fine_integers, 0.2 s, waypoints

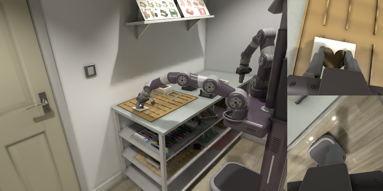R 270 -372 914, 9 -5 -99, -48 -88 0, 0. L 714 379 832, 56 -1 -83, -1 -100 0, 45. Base. Camera -349 1191 1445, 72 -58 -37, -65 -75 -8
27015,-37199,91424,30186,-7733,1603,0,71379,37919,83170,29989,-175,9252,4451,0,0,0

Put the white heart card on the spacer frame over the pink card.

26992,-37231,91424,30180,-7672,1621,0,71647,37741,83248,30065,-202,9081,4148,-47,73,0
